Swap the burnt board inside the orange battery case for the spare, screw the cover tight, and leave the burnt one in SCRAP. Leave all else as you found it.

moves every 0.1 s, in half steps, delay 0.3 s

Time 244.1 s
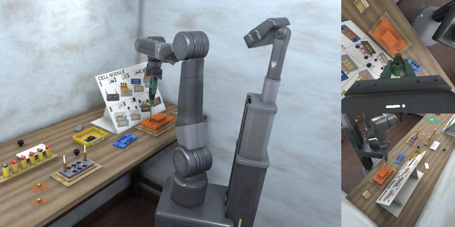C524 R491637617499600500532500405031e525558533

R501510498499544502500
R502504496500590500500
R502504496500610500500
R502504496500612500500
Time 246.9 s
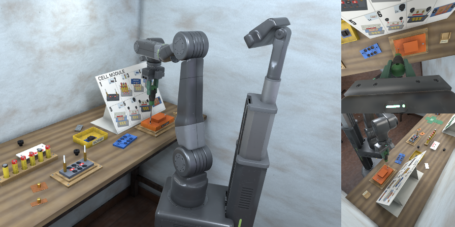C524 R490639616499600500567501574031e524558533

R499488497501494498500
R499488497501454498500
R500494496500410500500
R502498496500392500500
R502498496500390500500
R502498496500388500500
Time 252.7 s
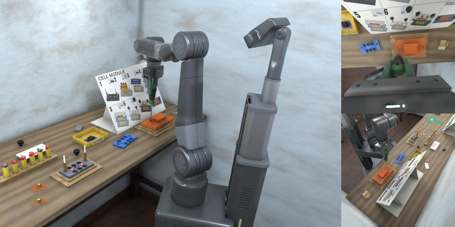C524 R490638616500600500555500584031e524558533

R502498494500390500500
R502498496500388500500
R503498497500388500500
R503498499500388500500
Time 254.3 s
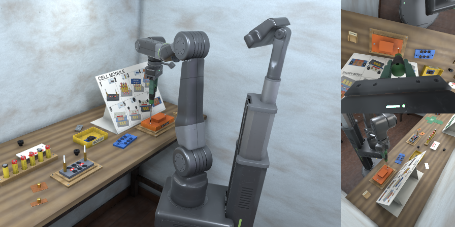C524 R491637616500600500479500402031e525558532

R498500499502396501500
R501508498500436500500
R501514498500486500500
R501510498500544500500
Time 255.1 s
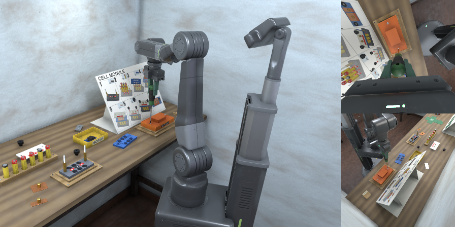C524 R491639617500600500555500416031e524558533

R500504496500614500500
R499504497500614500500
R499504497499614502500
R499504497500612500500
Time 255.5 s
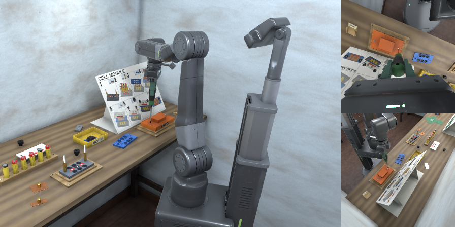C524 R491639616500600500473500404031e524558533

R497504497500612500500
R497504497500614500500
R499504497502614501500
R499504497502614501500
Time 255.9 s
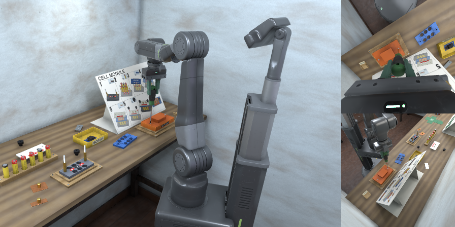C524 R491639616500600500410500457031e524558533

R498504499500614500500
R497504501500614500500
R498504499500612500500
R498504499503612499500
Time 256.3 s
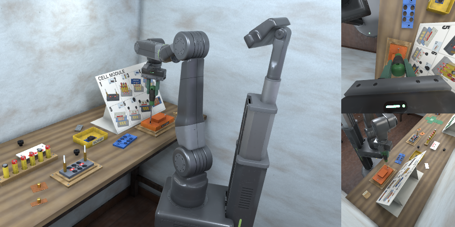C524 R491639615500600500408500540031e524558532

R498504499501614498500
R499504502500614500500
R499504502500614500500
R500504500501614498500
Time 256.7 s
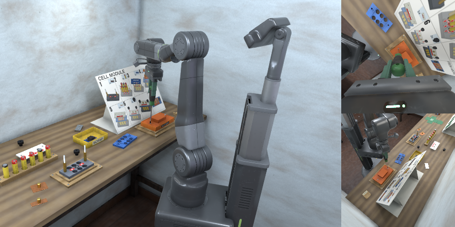C524 R490639616500600500470500595031e524558533

R500504500501606498500
R500504500500566500500
hold
hold
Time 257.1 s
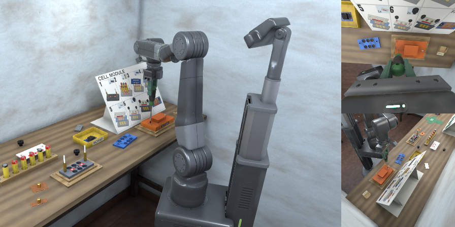C524 R490639616499600500552500585031e524558533

hold
R501496498
R499488497501494498500
R500488496501454498500
R500494496500410500500
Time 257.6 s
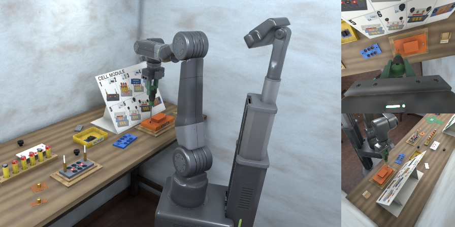C524 R490639616499600500567501574031e524558533

R502498496499392502500
R502498496500390500500
R502498494502390501500
R502500494500390500500
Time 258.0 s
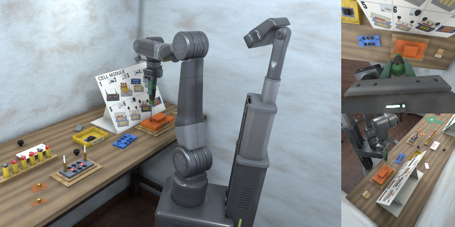C524 R490638616500600500527500596031e524558533

R502498496500388500500
R501498498500388500500
R503498497500388500500
R505500498500388500500
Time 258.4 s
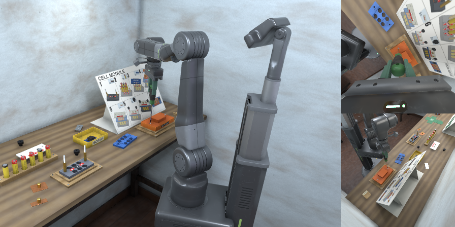C524 R490638616500600500446500584031e525558532

R503498499500390500500
R503498499502390501500
R502498501502388501500
R502498501500388500500
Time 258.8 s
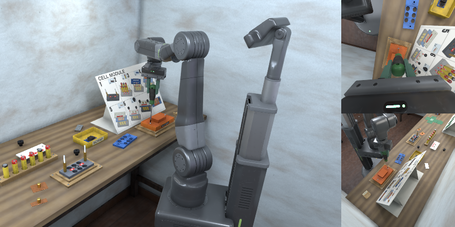C524 R491638616500600500401500513031e525558532

R502500501501388498500
R502500501503390499500
R500498500500390500500
R500498500500388500500
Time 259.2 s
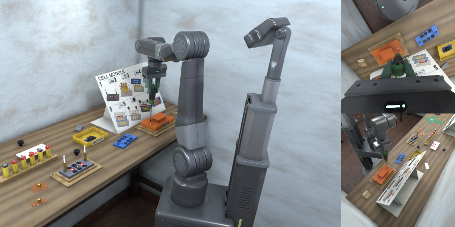C524 R491638616500600500425499434031e525558532

R497498501500388500500
R498498499502390501500
R498498499502388501500
R498500499500396500500
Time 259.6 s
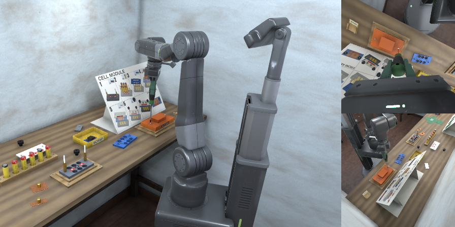C524 R491638617500600500501500400031e524558533

R498508499500436500500
R501514498500486500500
R502510496500540500500
R502506496500582500500
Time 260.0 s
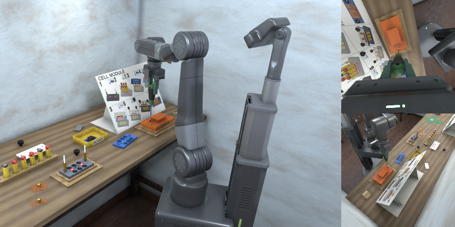C524 R491638617500600500571500430031e524558533

R502506496500600500500
R502506496500604500500
R502506496500604500500
R502506496500604500500
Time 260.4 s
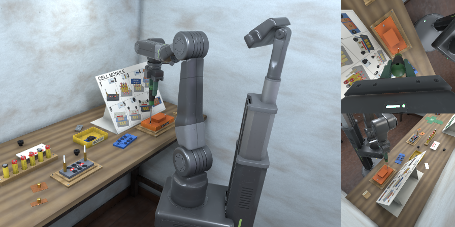C524 R491639617500600500540500408031e524558533

R500506496500604500500
R500506496500604500500
R499506497500604500500
R499506497500606500500
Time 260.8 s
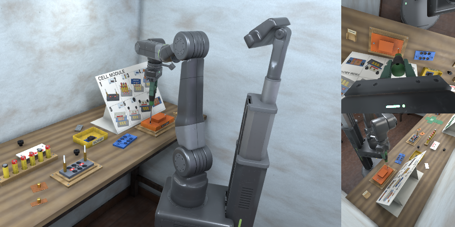C524 R491639616500600500464500407031e524558533

R499506497500606500500
R499506497500596500500
R499506497500560500500
hold
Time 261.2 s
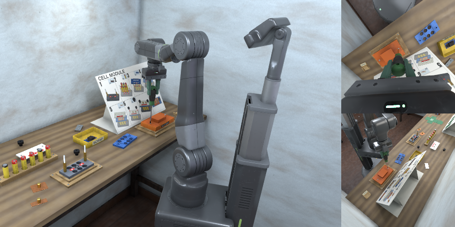C524 R491639616500600500408500460031e524558533

R501506498502506501500
hold
R498506499500502500500
hold
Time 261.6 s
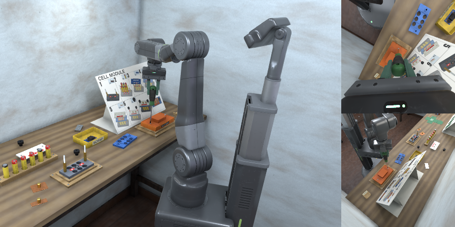C524 R491639616500600500400500494031e524558532

hold
R501506498500518500500
R499506497500534500500
R499506497500540500500
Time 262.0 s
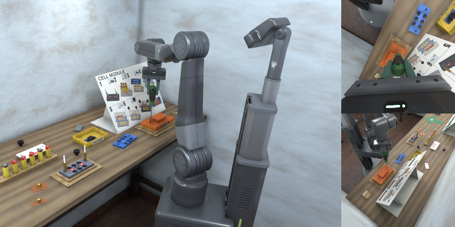C524 R491639616500600500400500495031e524558532

R499506497500542500500
R498506499500542500500
R498506499500538500500
R499506497500530500500
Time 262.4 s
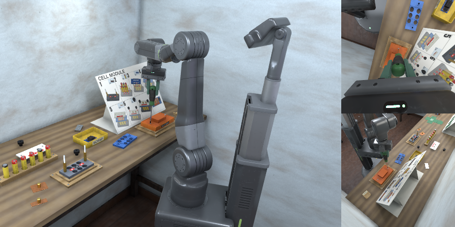C524 R491639615500600500402500518031e524558532

R499506497502522501500
R501506498500518500500
R500506500500516500500
R498506499500516500500
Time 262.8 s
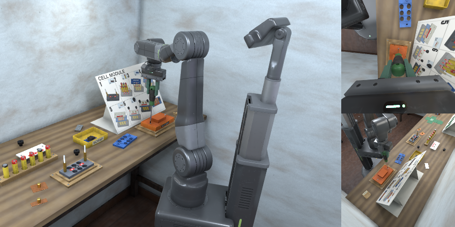C524 R491639615500600500409500540031e524558532

R498506499500516500500
R499506497500516500500
R501506498502516501500
R501506498502516501500
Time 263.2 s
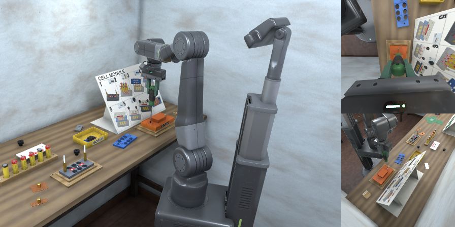C524 R491639615500600500413500549031e524558532

R500506500500516500500
R498506499500516500500
R498506499500518500500
R498506499500518500500
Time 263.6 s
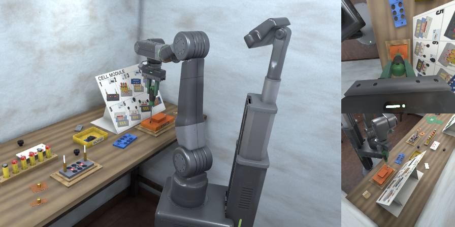C524 R491639615500600500418500557031e525558532

R500506500500516500500
R501506498502516501500
R501498498500498500500
hold
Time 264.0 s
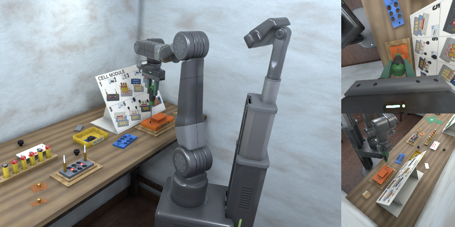C524 R490639616500600500424500565031e524558533

R498500499
hold
hold
R501502498502516501500
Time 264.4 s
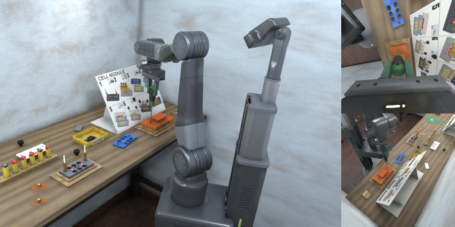C524 R490639616500600499424500565031e524558533

R499506497502532501500
R499506497502540501500
R498506499502540501500
R500506500500530500500
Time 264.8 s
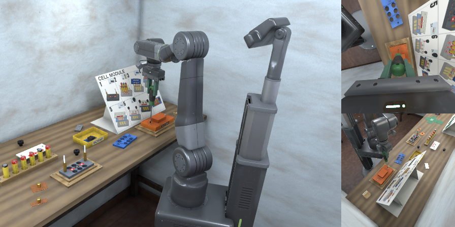C524 R490639615500600500429500571031e524558533

R500498500500490500500
hold
hold
hold
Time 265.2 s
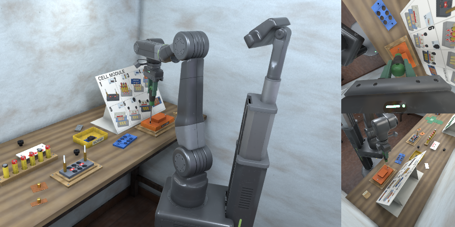C524 R490639615500600500444500583031e524558533

hold
R499502497502516501500
R499506497502534501500
R498506499502542501500
R500506500502546501500
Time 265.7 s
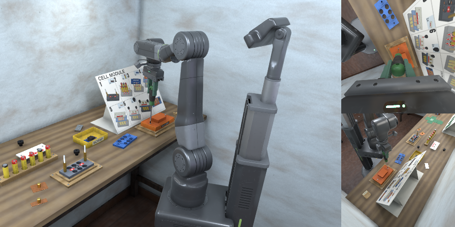C524 R490639616500600500440500580031e524558533

R499506502502548501500
R499506502500544500500
R498506499500528500500
hold
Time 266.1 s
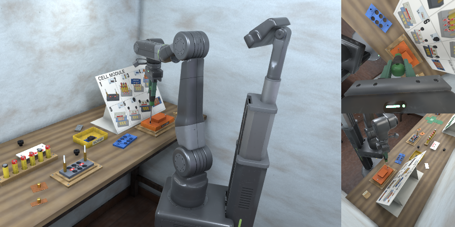C524 R490639615500600500466500594031e524558532

R501506498502500501500
R500506500502492501500
R500504500
R500502500
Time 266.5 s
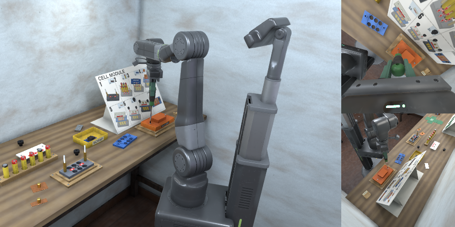C524 R490639615500600500479500598031e524558532

R500498500
R500492500
R500486500
R499486497
hold
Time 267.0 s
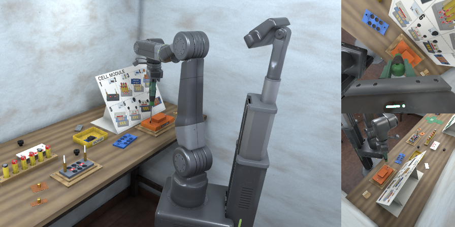C524 R490639616500600500476500597031e524558532

R501496498
hold
hold
R501494498498492499500
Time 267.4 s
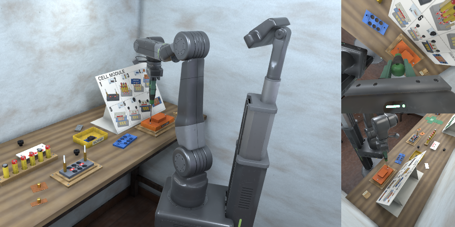C524 R490637616500600501476499597031e525558532

R502488501498480499500
R506484507500458500500
R513482512502434501500
R515484515501412498500
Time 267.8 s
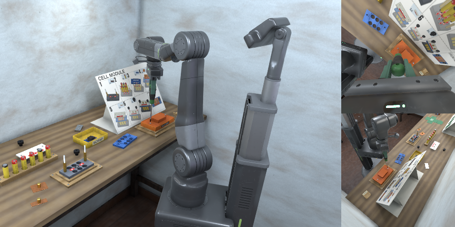C524 R490637616500600500474500596031e525558532

R517486518501400498500
R518492520500396500500
R520496521500394500500
R518498520501394498500
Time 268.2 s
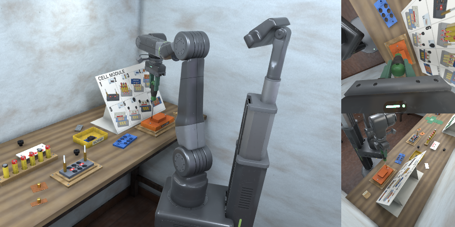C524 R492633618500600501432500573031e525558533

R515498521501394498500
R517498522501394498500
R517500522500394500500
R517498522500394500500
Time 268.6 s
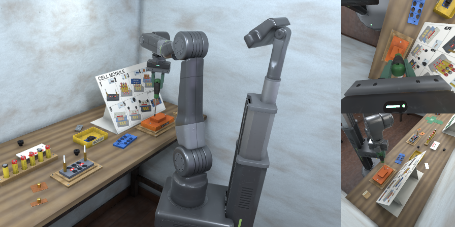C524 R496632623500600500400500501031e524559536

R514498523503394499500
R512498522503394499500
R515498521501392498500
R515498521500392500500
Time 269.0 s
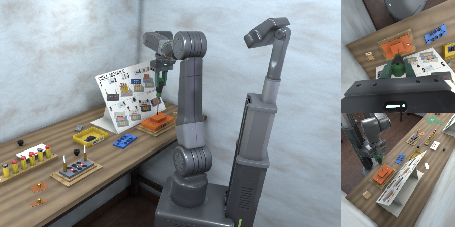C524 R500632629500600500430500428031e524560540

R512498522500394500500
R512498522501394498500
R513500521501394498500
R513502521500394500500
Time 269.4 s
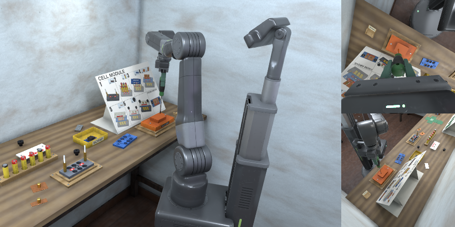C524 R503632634500600501505501400031e523561544

R513506521500394500500
R511508520502398501500
R509512515502408501500
R509510510501430498500
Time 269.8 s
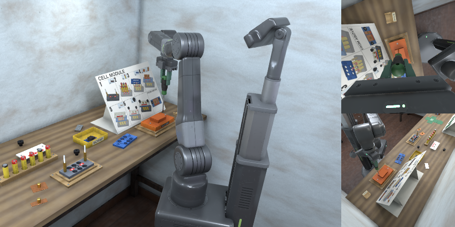C524 R506633640500600500576500435031e523563549

R506506507501454498500
R501500503500478500500
R501498498
hold
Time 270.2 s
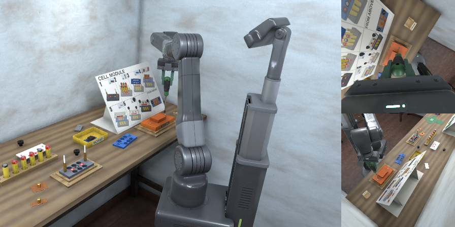C524 R508635644500600501600500498031e523564552

hold
R499506497
R499512497
R501512498
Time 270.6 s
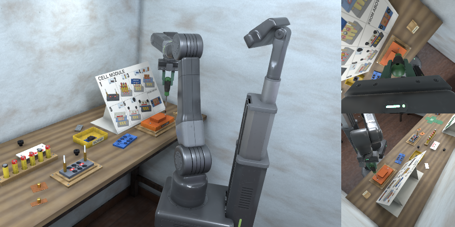C524 R508636644500600500600500507031e523564553

R501510498
R501508498
R501510498500506500500
R501510498500544500500
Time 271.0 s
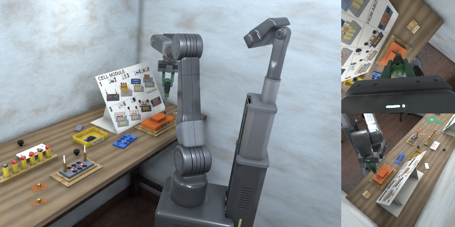C524 R508638644500600501600500507031e523564553

R501510498500586500500
R503510499498606499500
R503510499498608499500
R503510497500608500500
